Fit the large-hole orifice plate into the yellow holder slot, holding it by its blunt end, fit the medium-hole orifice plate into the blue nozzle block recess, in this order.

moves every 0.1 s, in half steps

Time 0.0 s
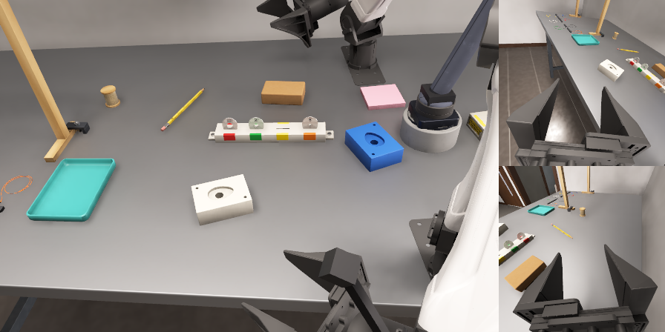C541 R498596496409525467462480590075 L496599320425533557561505579075

L500500500500500500460
L499500506496506498460
L497502516493514497464
L491506535483528495500
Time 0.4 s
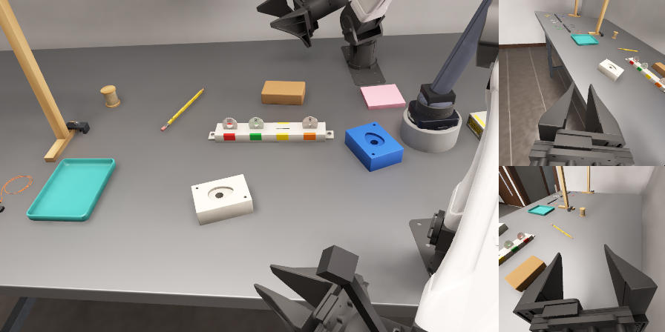C541 R498596496409525467462480590075 L496598321426534558563506577026

L486512559473546491500
L480516578463562489500
L477520590455574487500
L476522598449580487500
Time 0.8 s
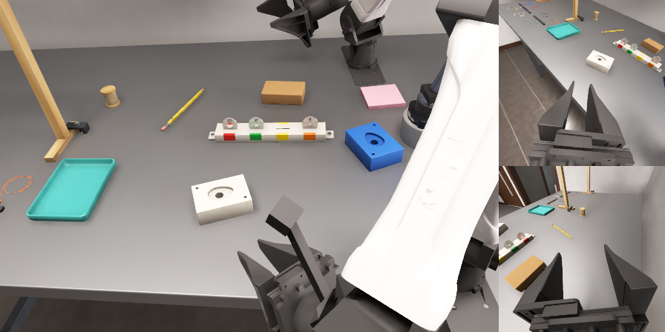C541 R498596496409525467462480590075 L491599332446546571583516553026

L476526603446582488500
L478530604444582489500
L479532604442582493500
L480532602439582500500
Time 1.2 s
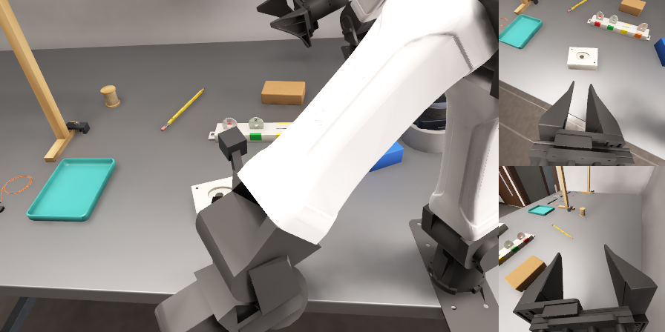C541 R498596496409525467462480590075 L486601349477565573597523509026

L482532603439584506500
L481532605439584511500
L481530605441584516500
L482530608442582519500
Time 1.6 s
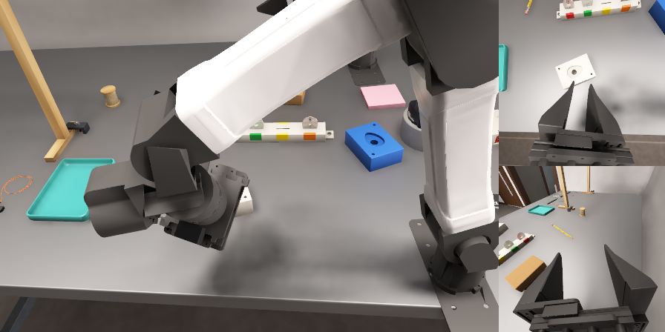C541 R498596496409525467462480590075 L481603368499581558588528462026

L481526611442582523500
L484526613443582528500
L486524616445582533500
L490524615446582536500
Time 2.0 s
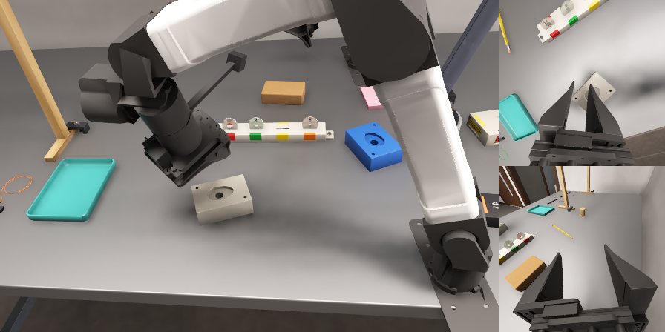C541 R498596496409525467462480590075 L478605386505592539564527428026

L493524619449580539500
L496524622450580542500
L498526621453580545500
L498530612456574542500
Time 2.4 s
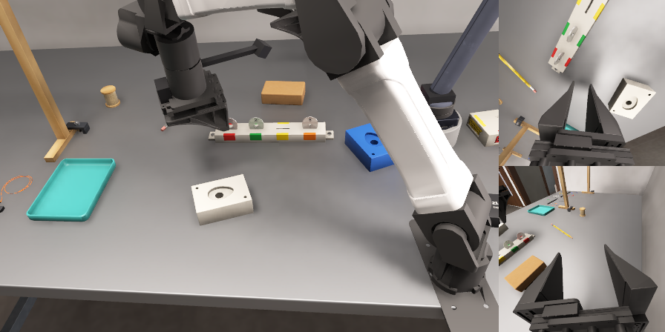C541 R498596496409525467462480590075 L477607409497598520525520405026

L494534595458568538500
L491534568461554529500
L491530537467540521500
L494522508473526512500
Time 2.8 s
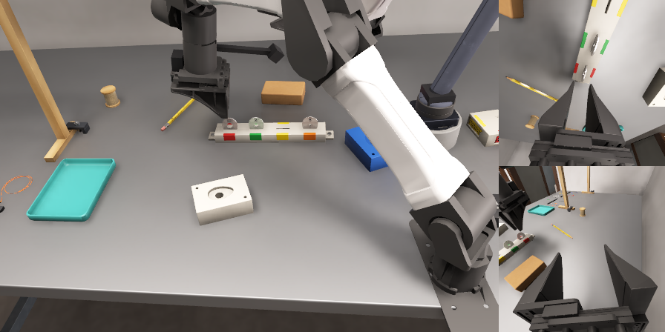C541 R498596496409525467462480590075 L476612426482598508492506401026

hold
hold
L500506485
L500504489
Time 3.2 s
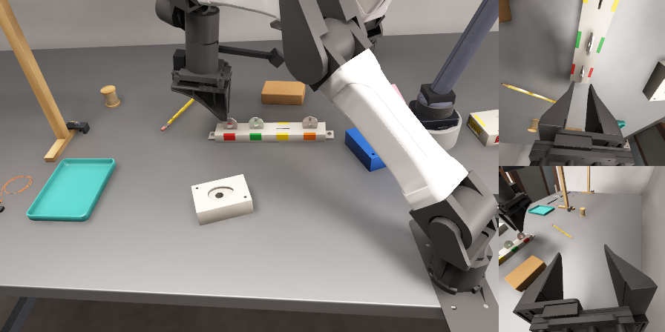C541 R498596496409525467462480590075 L476613425481598503488501401026

L502506496498502499500
L506506507504504500500
L509512510506506501500
L508514512510506502500
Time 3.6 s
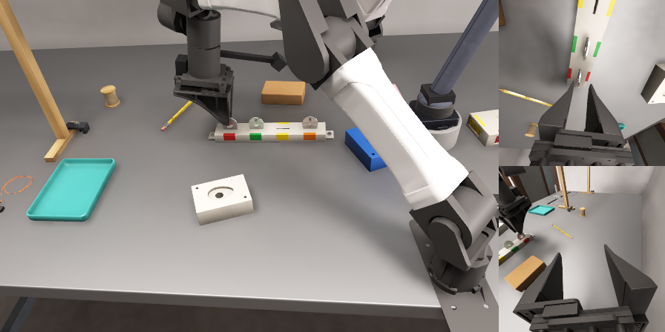C541 R498596496409525467462480590075 L477615425482598502488500401026

L501512513
L496510514
L494504515
L493500512507504503500
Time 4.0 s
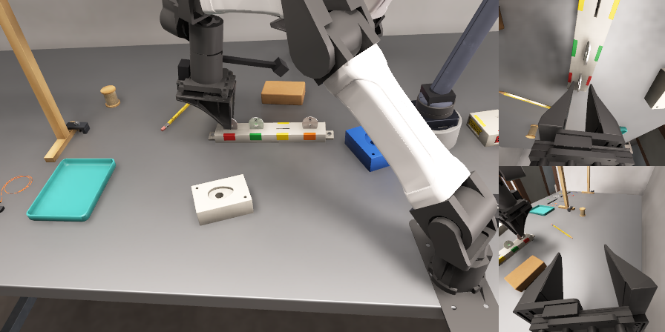C541 R498596496409525467462480590075 L478617425482598504487502401026

L496496509
hold
hold
L499492508
L500490511504502502500
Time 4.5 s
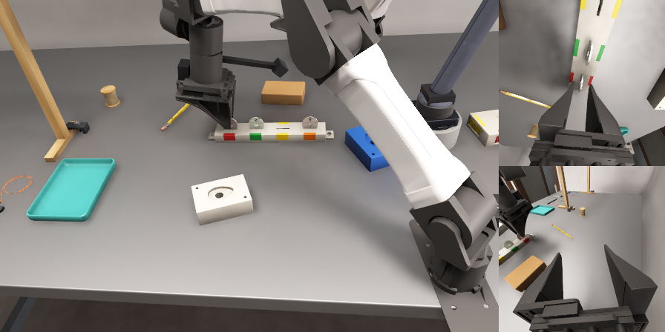C541 R498596496409525467462480590075 L478617426481598506486503401026

L502490512
L503492508504502502500
hold
hold
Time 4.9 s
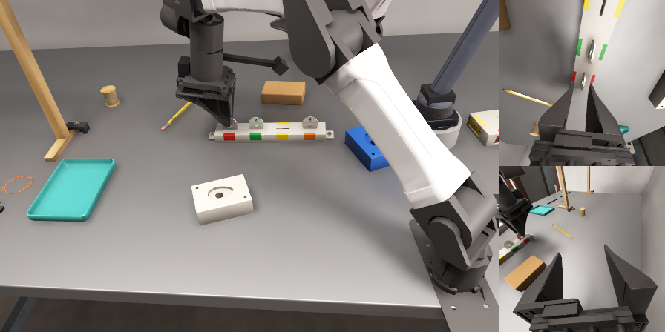C541 R498596496409525467462480590075 L478616427481598507485504401026

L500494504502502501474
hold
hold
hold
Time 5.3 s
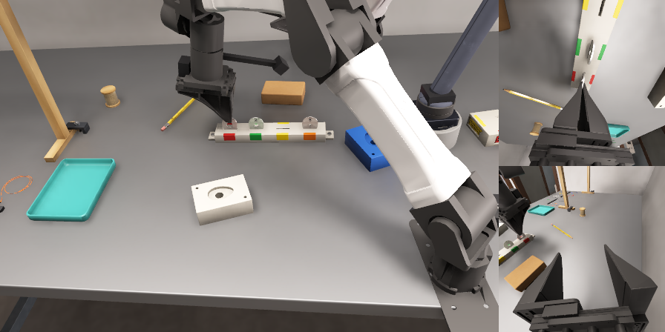C541 R498596496409525467462480590075 L478616427480598506485504401002

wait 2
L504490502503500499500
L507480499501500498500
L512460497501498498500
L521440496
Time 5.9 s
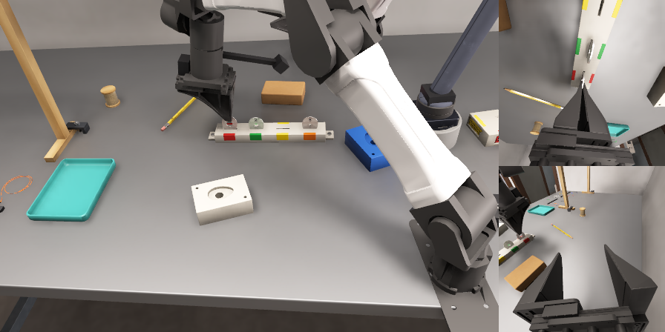C541 R498596496409525467462480590075 L478615426480598507485504401001

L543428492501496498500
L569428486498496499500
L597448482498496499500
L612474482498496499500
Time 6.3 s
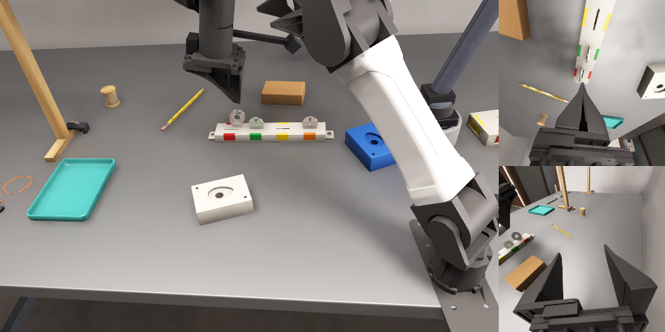C541 R498596496409525467462480590075 L485604426480598507485504401000

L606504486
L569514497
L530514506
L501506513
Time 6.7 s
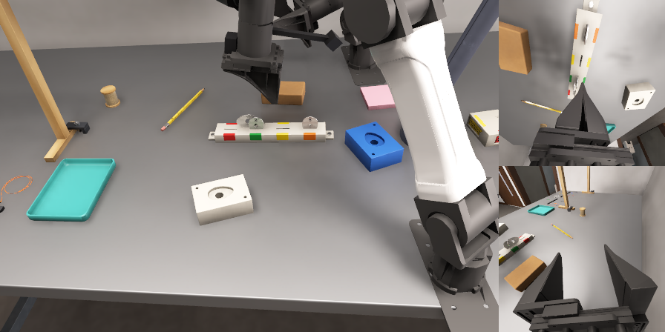C541 R498596496409525467462480590075 L501606422483598505485502401000

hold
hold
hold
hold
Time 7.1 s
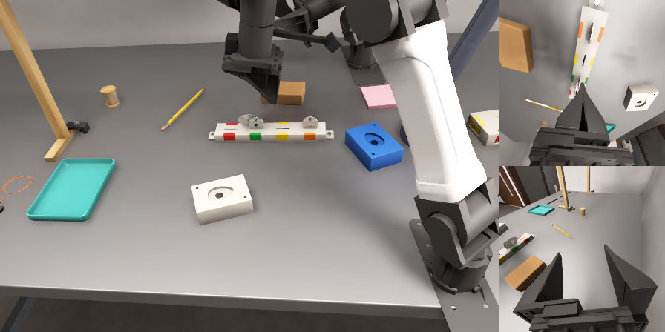C541 R498596496409525467462480590075 L500606424481598506486504401000

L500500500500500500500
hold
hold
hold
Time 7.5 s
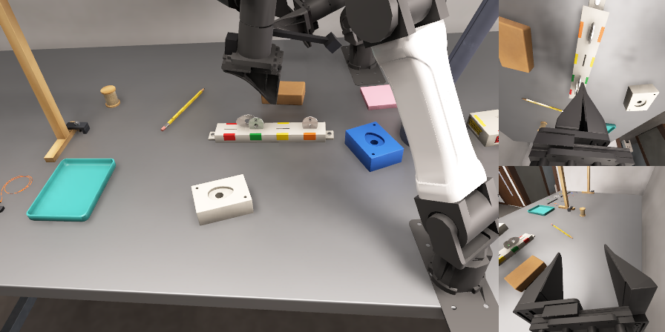C541 R498596496409525467462480590075 L500606424481598506486504401000

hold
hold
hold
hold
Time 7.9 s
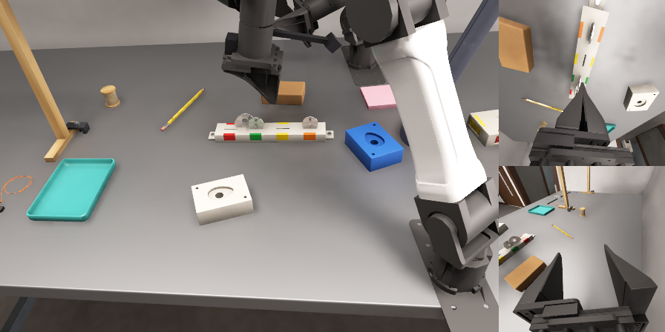C541 R498596496409525467462480590075 L500606424481598506486504401000

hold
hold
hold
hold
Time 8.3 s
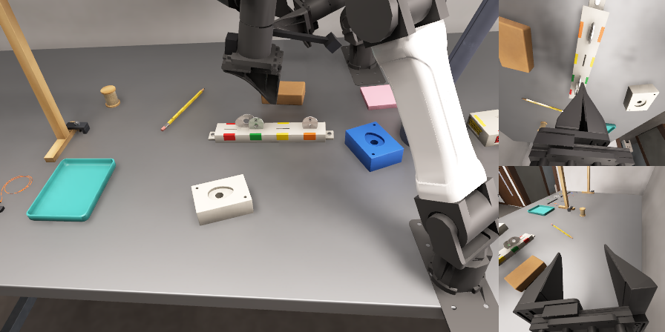C541 R498596496409525467462480590075 L500606424481598506486504401000

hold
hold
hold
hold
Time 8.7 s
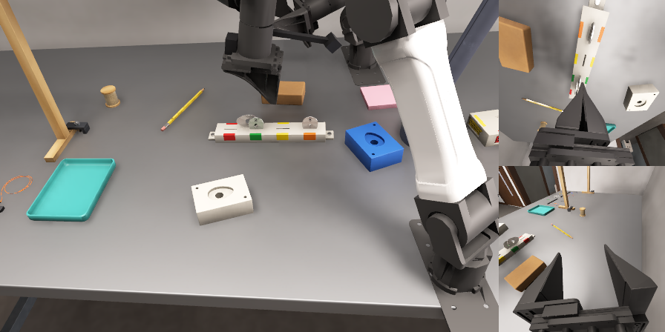C541 R498596496409525467462480590075 L500606424481598506486504401000

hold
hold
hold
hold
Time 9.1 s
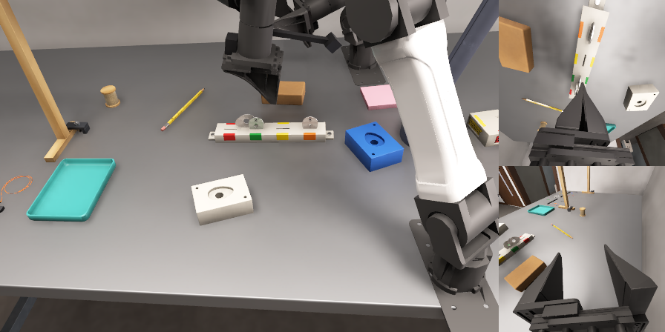C541 R498596496409525467462480590075 L500606424481598506486504401000

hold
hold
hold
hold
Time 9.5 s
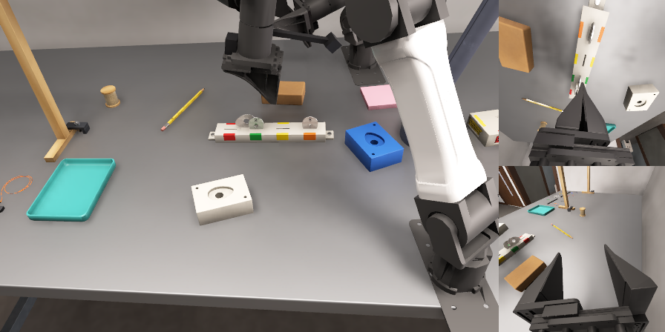C541 R498596496409525467462480590075 L500606424481598506486504401000

L494500499499502506526
L487500499500502515500
L476500501502504527500
L463498506504504541500
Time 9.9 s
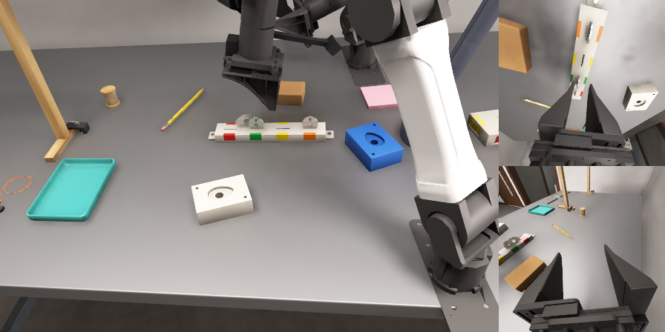C541 R498596496409525467462480590075 L500607423480598506485503401026

L451498512507504551500
L442498519509502560500
L434496522512500564500
L432494523513498566500
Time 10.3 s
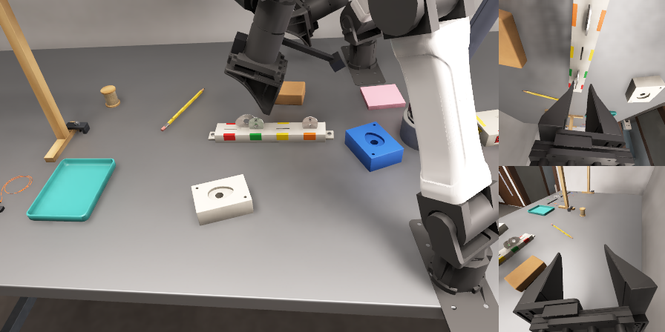C541 R498596496409525467462480590075 L497608423460591507483500401026

L431492525515496567500
L433490524516494565500
L438490523516492559500
L445490522515492552500
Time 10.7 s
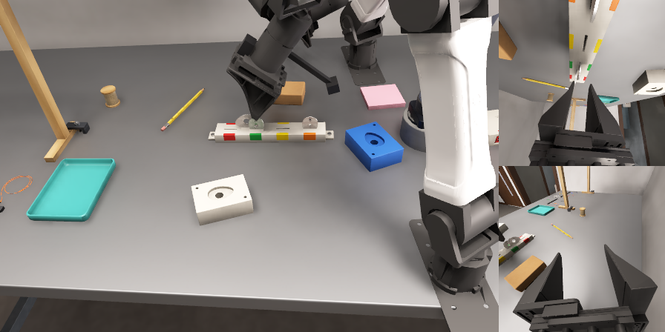C541 R498596496409525467462480590075 L491610423438578509484499401026

L456492521
L467492516
hold
hold
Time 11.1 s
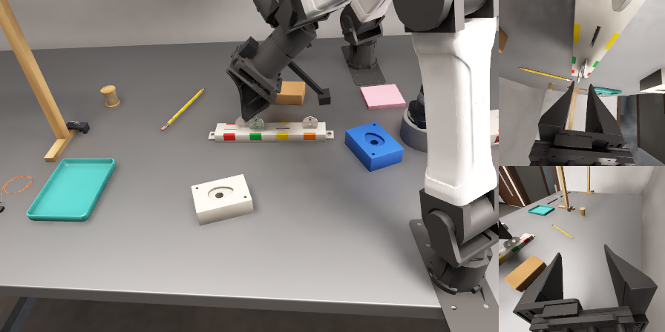C541 R498596496409525467462480590075 L487611425428568511487501401026

hold
hold
L497498503502498505494
L498504504504496506500
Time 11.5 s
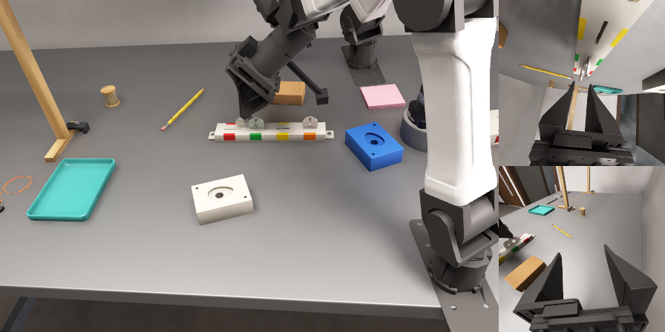C541 R498596496409525467462480590075 L486610426426567511487502401025

L498508506
L497510507506496507500
L494508508
L493508506507496505500
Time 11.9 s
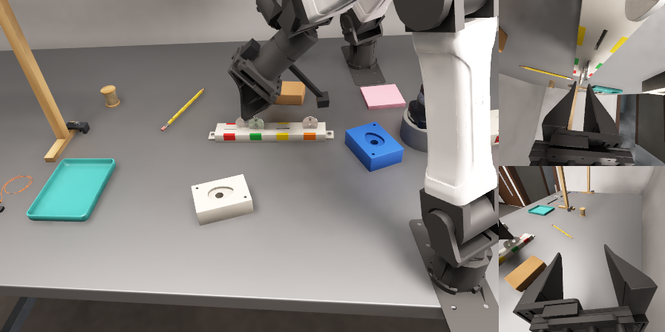C541 R498596496409525467462480590075 L486612426426566511487502401020

hold
L493500506
hold
hold
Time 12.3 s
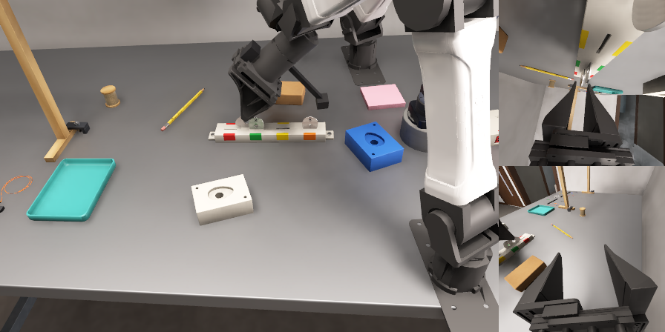C541 R498596496409525467462480590075 L486613426425565512488504401020

L497502503502498501500
L497504501500500500500
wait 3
L499502502500500500480
hold
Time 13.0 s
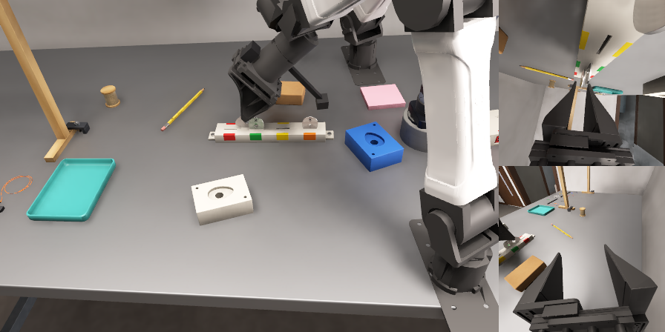C541 R498596496409525467462480590075 L486613426425565512488504401012

hold
hold
hold
hold
L498500499499500497500
